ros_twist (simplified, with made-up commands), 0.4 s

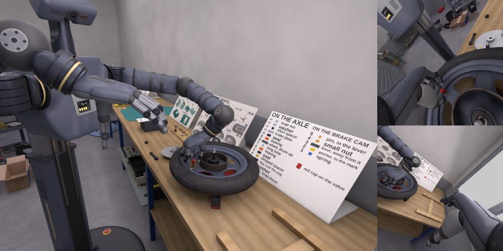R 470 -241 367, 21 15 -97, 79 55 26, 96, tips 15 -11 124, 21 103 125, 4 105 126, -13 105 122, -28 103 103. L 492 117 123, 0 0 -100, 96 27 0, 18, tips 15 -30 125, 24 -63 125, 7 -64 126, -10 -40 66, -22 -39 59. Base. Camera 694 -568 523, -29 89 -34, 95 32 2

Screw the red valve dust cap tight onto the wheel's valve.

right_twist: {linear: {x: 0.000, y: 0.000, z: 0.000}, angular: {x: 0.00, y: 0.00, z: 0.00}}
right_gripper: {position: 0.096}
right_thumb: {thumb_x: 0.000, thumb_y: 0.000, thumb_z: 0.000}
right_index: {index_x: 0.000, index_y: 0.000, index_z: 0.000}
right_middle: {middle_x: 0.000, middle_y: 0.000, middle_z: 0.000}
right_ring: {ring_x: 0.000, ring_y: 0.000, ring_z: 0.000}
right_little: {little_x: 0.000, little_y: 0.000, little_z: 0.000}
left_twist: {linear: {x: -0.002, y: 0.003, z: -0.001}, angular: {x: 0.01, y: 0.00, z: 2.11}}
left_gripper: {position: 0.018}
left_thumb: {thumb_x: 0.000, thumb_y: 0.000, thumb_z: 0.000}
left_index: {index_x: 0.000, index_y: 0.000, index_z: 0.000}
left_middle: {middle_x: 0.000, middle_y: 0.000, middle_z: 0.000}
left_ring: {ring_x: 0.000, ring_y: 0.000, ring_z: 0.000}
left_little: {little_x: 0.000, little_y: 0.000, little_z: 0.000}
cmd_vel: {linear: {x: 0.000, y: 0.000}, angular: {z: 0.000}}
